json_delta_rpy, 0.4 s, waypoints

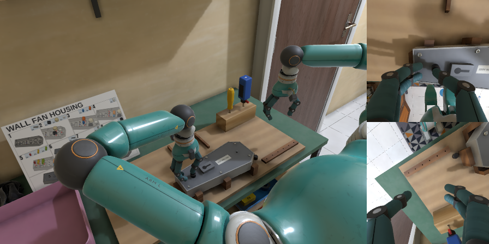R 413 -291 173, 0 0 -100, 45 89 0, 66, tips 0 -42 145, 12 41 146, -12 41 146. L 417 139 117, 1 -2 -100, -1 -100 2, 19, tips 0 17 145, 12 -18 146, -12 -18 147. Base. Camera -51 397 736, 70 -38 -60, -53 -85 -7

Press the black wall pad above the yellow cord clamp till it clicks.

{"right": {"position": {"x": 0.4, "y": 6.6, "z": -3.2}, "rotation": {"roll": 0.0, "pitch": 0.0, "yaw": -3.8}, "grip": 0.33, "thumb": {"thumb_x": 0.0, "thumb_y": 12.6, "thumb_z": 0.0}, "index": {"index_x": 0.0, "index_y": -12.6, "index_z": 0.0}, "middle": {"middle_x": 0.0, "middle_y": -12.5, "middle_z": 0.0}}, "left": {"position": {"x": -0.7, "y": 2.7, "z": -1.3}, "rotation": {"roll": 1.0, "pitch": 0.3, "yaw": 0.1}, "grip": 0.20, "thumb": {"thumb_x": 0.0, "thumb_y": 6.5, "thumb_z": 3.0}, "index": {"index_x": 0.0, "index_y": -0.1, "index_z": -0.1}, "middle": {"middle_x": 0.0, "middle_y": -0.1, "middle_z": 0.0}}, "base": {"forward": -0.2, "left": -0.2, "turn_left": 0.0}}
